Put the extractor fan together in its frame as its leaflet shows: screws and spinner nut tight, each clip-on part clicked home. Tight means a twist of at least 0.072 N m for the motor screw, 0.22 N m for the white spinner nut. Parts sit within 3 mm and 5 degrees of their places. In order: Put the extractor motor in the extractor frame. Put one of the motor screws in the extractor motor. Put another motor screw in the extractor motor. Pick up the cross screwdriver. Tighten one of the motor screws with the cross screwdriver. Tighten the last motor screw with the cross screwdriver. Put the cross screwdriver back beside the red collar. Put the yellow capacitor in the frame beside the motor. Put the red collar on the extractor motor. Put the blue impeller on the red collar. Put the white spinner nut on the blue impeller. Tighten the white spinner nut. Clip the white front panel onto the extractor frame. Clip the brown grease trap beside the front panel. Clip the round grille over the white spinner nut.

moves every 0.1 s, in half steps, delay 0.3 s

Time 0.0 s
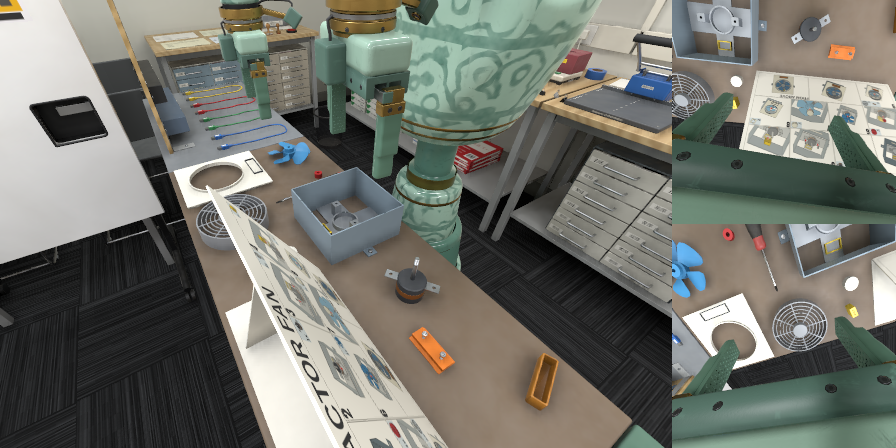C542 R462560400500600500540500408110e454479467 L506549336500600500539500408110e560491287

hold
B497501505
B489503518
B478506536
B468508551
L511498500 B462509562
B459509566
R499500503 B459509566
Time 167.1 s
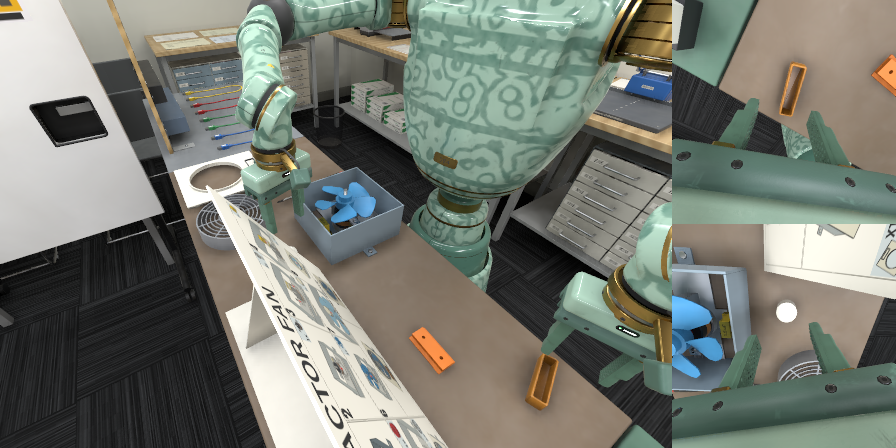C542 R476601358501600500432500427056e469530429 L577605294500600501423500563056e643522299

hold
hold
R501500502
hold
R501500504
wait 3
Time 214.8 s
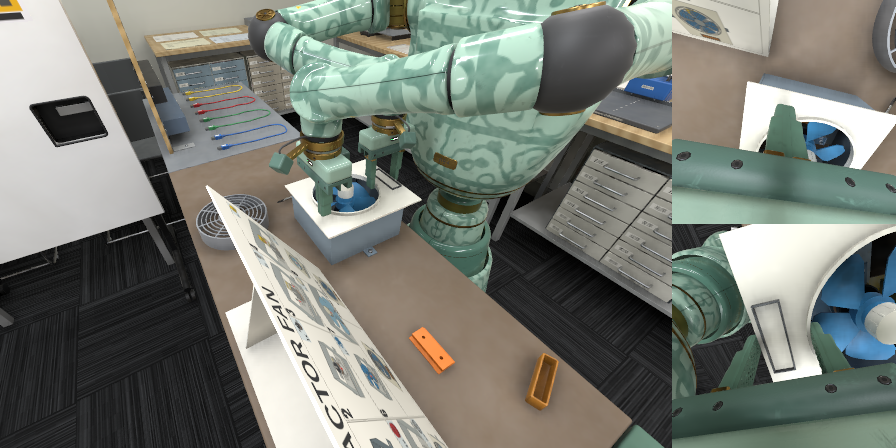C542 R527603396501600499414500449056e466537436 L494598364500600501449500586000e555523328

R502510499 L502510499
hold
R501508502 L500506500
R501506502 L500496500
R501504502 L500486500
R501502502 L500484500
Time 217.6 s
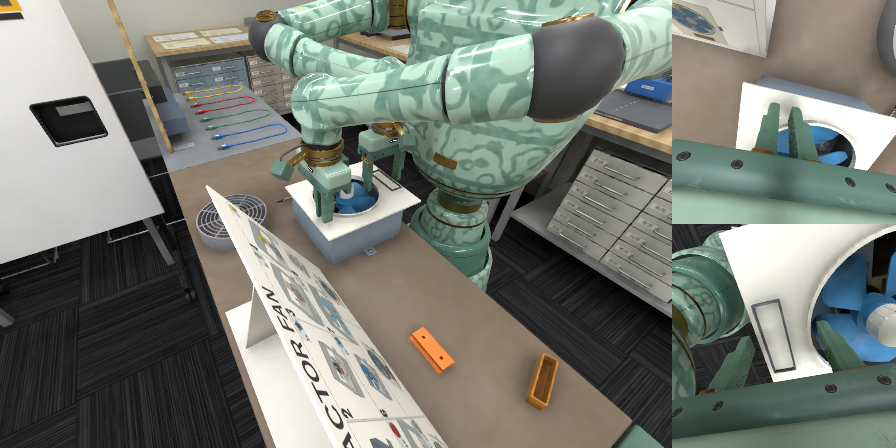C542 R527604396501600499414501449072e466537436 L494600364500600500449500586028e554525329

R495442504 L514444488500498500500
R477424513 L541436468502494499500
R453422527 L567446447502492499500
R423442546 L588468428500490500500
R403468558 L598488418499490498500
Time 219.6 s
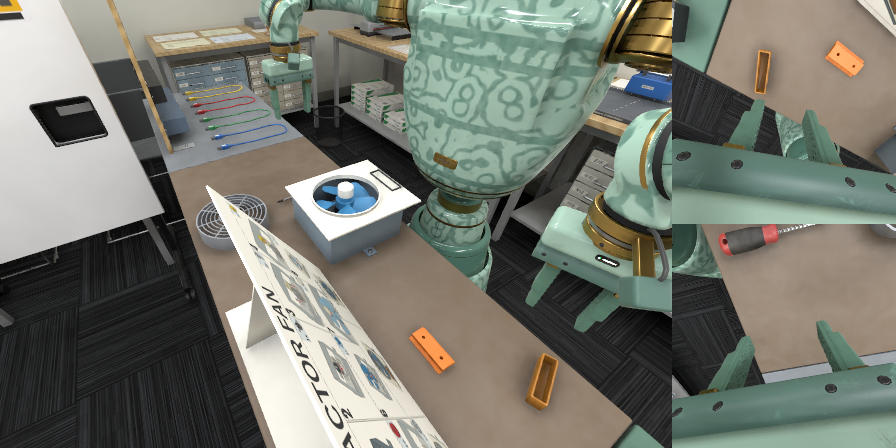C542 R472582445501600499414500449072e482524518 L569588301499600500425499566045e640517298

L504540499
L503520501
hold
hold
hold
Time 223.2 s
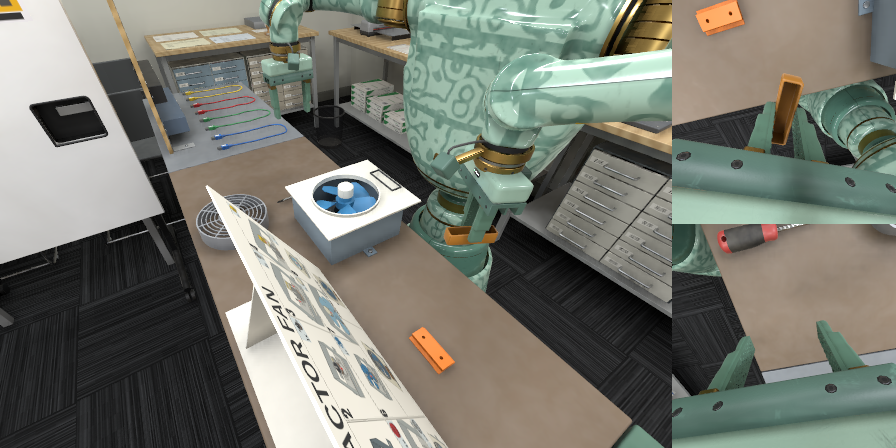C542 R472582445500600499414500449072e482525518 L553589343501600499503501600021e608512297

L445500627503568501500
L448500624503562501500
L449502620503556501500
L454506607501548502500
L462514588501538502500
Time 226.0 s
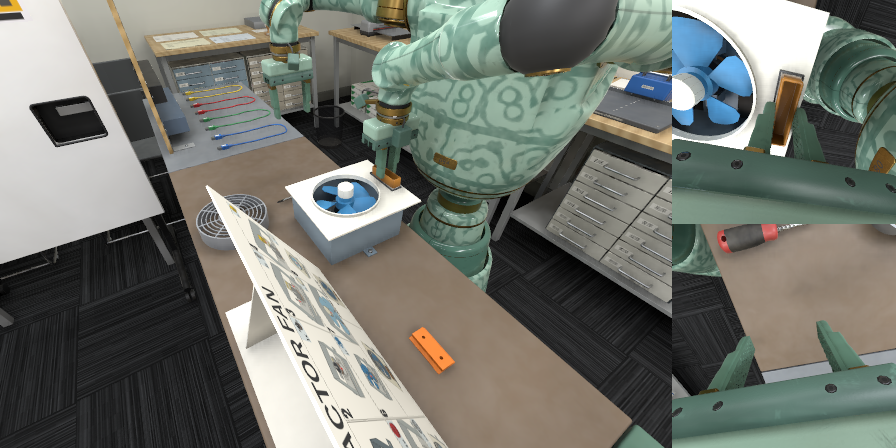C542 R472582445500600499414500449072e482525518 L529598398501600500587500549021e551516335

L504504494500500500500
L505504496499504498500
hold
L506504498
L504504499500498500500
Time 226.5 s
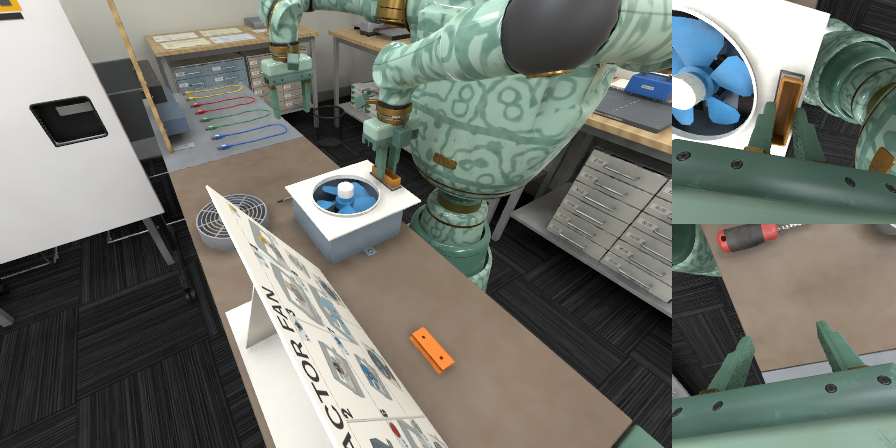C542 R472582445501600499414500449072e482525518 L529597398500600501587500549021e552516334

L504504500500496500500
L503504501
L502504499500500500500
L499504498500502500500
L499504498500504500500
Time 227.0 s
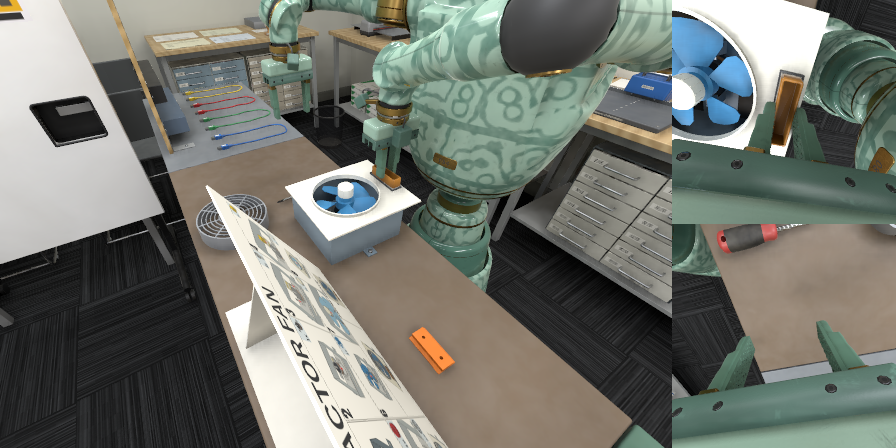C542 R472582445501600499414500449072e481525518 L529597398500600500587500549021e551516335

L500504496500500500500
hold
hold
L503502497
hold
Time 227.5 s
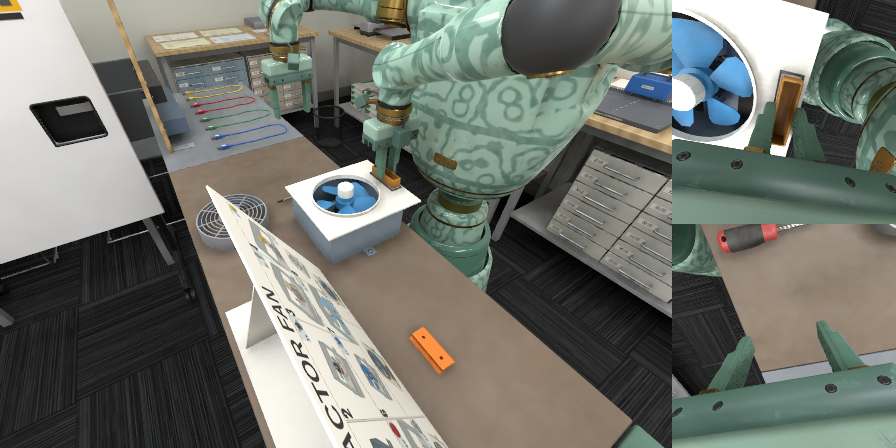C542 R472582445500600499414500449072e482525518 L529598398500600501587500549021e552516334

hold
hold
L501510497
L500516500
L500518500
L500520500
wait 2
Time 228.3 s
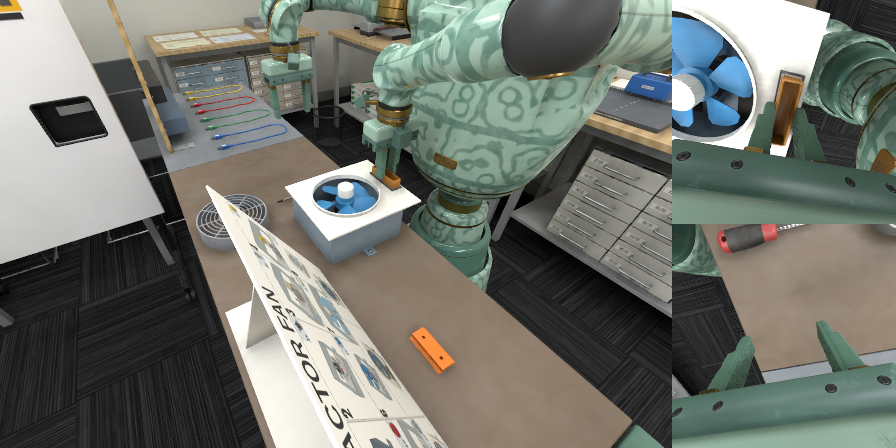C542 R472582445500600499414500449072e481525518 L529598398500600501587500549021e552516334

L499512498
L499508498
L499506498
hold
hold
L500500500
L500496500
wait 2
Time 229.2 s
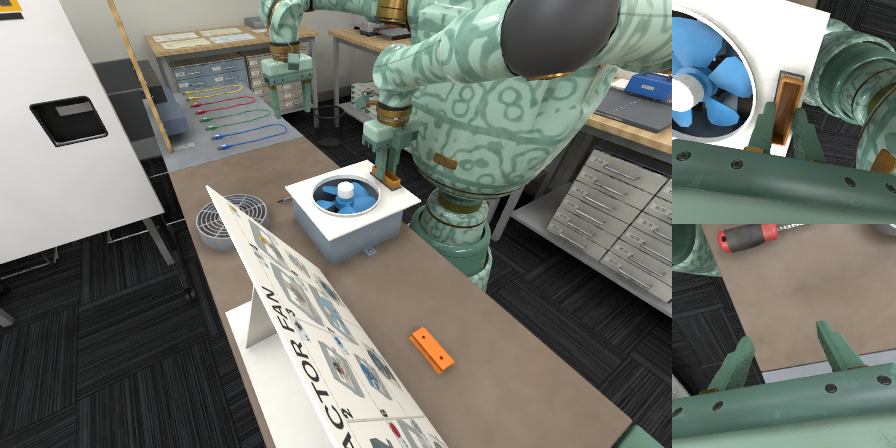C542 R472582445500600499414500449072e482525518 L529598398500600501587500549021e551516334

hold
L500500500500500500500
hold
hold
hold
L500500500500500500500
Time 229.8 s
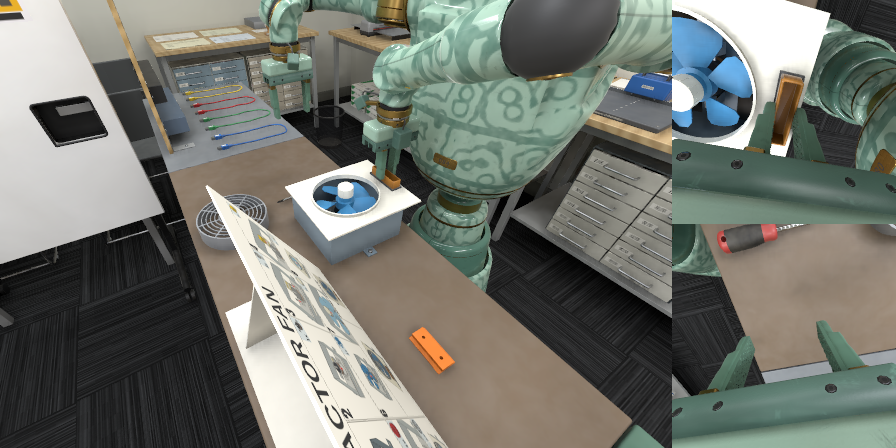C542 R472582445500600499414500449072e482525518 L529598398500600501587500549021e552516334

hold
hold
hold
R500500500500500500490 L500500500500500500515
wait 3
R499498496 L502492499
R488500477 L502470495497500499500
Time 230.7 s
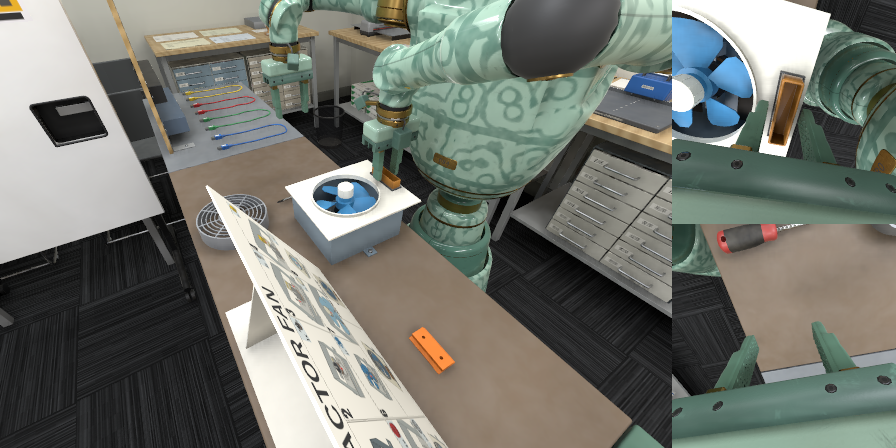C542 R472583445501600499414500449062e481525518 L529598398500600501587500549036e552517334

R476502451 L502448484
R463504429 L506440457
R455504410 L514444428
R451504399 L521462401
R446504392 L523480385
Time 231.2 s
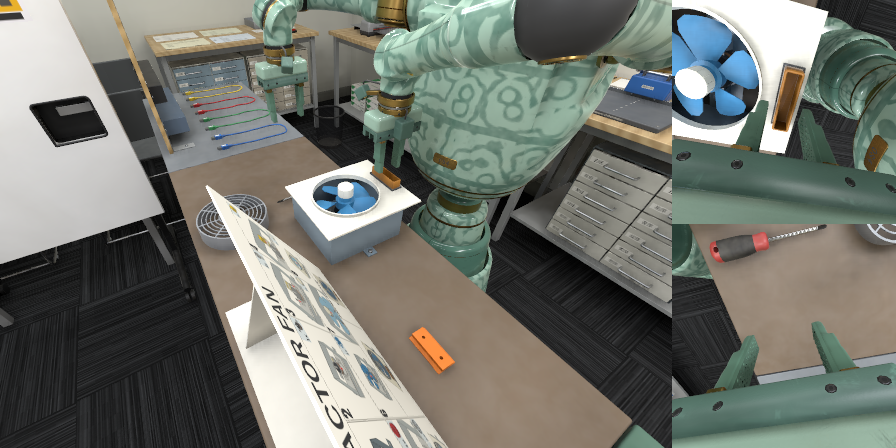C542 R469583438501600499414500449062e477524513 L529591396500600500587500549036e553512333

R444504391501502502500 L525490378
R444504391 L525492378
R444504391e478496390 L525494378
R444506393e487496387 L525492378497500499500
R451514403 L525492380
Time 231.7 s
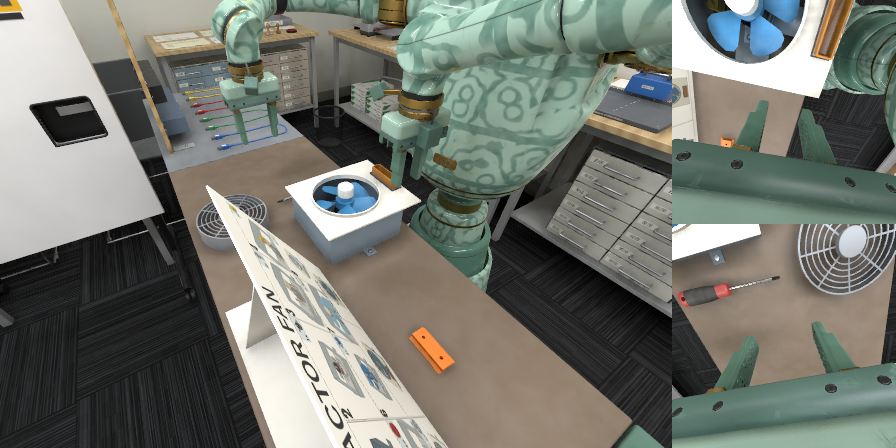C542 R455584412501600501414501450062e464522487 L534584369500600501587500549036e571505315

R458528418 L523492385
R468542442497502503500 L521496397
R480548465 L519496413
R490544485 L516496431
R496532495 L512496448
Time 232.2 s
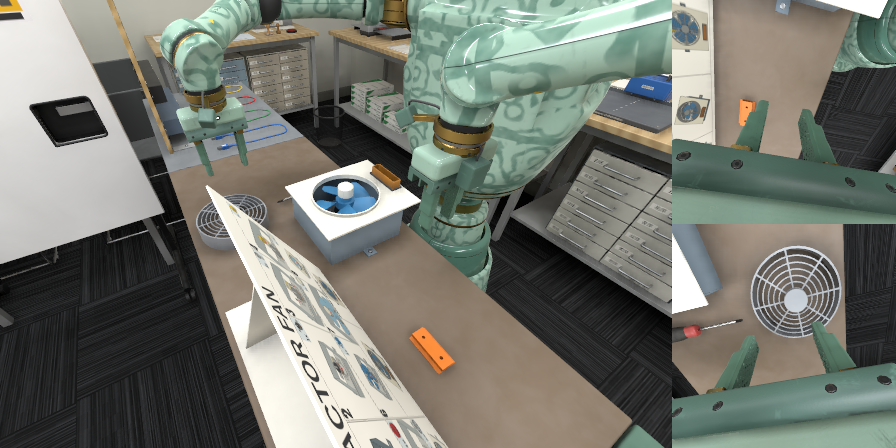C542 R443589387501600501414501450062e460522458 L540582338500600501587500549036e595503302

R497516499 L506496472
R498506501500500500500
hold
R501498502 L501500502
hold
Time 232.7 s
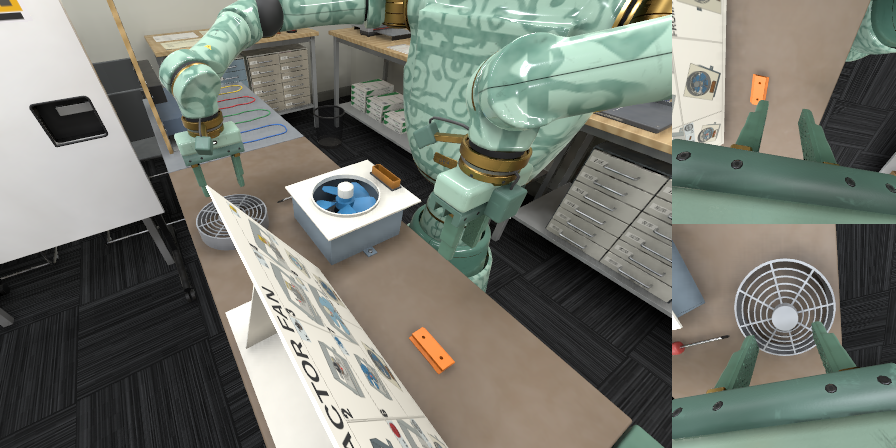C542 R440598383500600500413500450062e461528452 L542581325500600501587500549036e606503299

hold
R501516502
R499542503
R499562503
R499568503
R499558503
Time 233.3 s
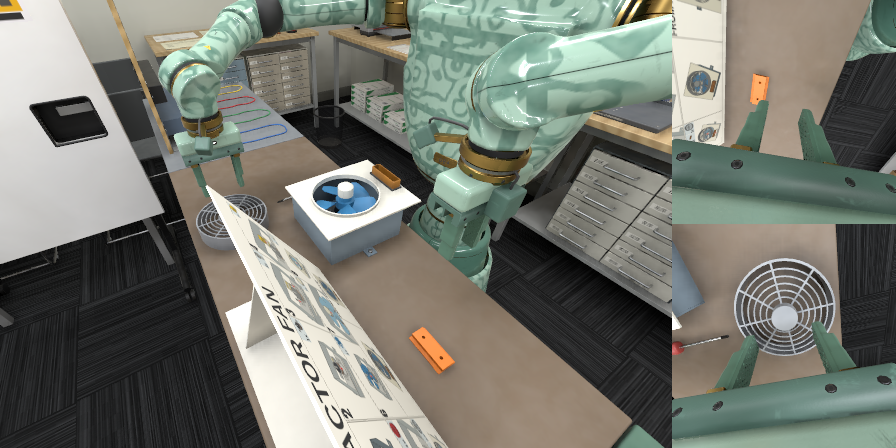C542 R440599384500600500413500450062e461528452 L542581325500600500587500549036e606503299

R501542502
R500524500
hold
hold
R503498501500500500460
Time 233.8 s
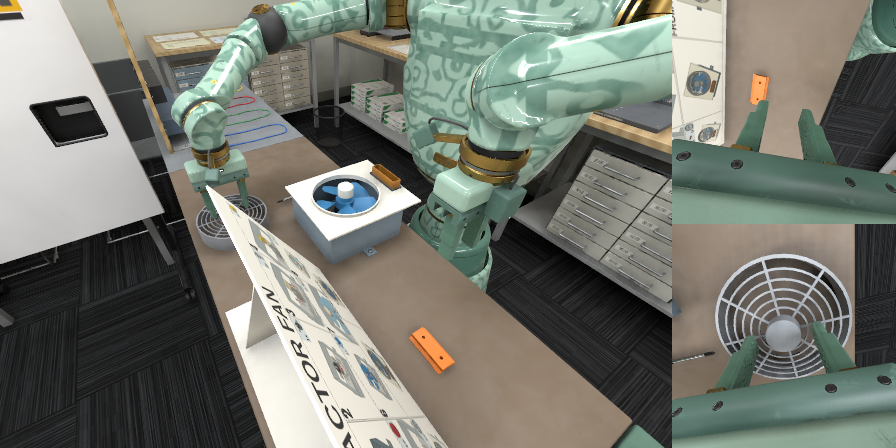C542 R440614384501600500413501450062e462537450 L542581325500600500587500549036e606503299

R503498501500500500460
R503498501500500500460
R501498502500500500490
R501498502500500500490
R500482500498500501490
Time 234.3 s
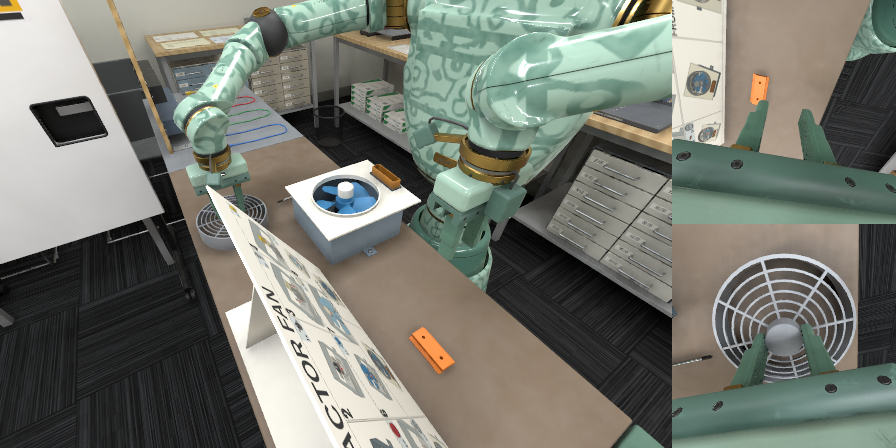C542 R440615384500600500413500450039e463537450 L542581325500600500587500549036e606503299

R500456500
R500426500500500500500
R500402500
R511386500
R526382500
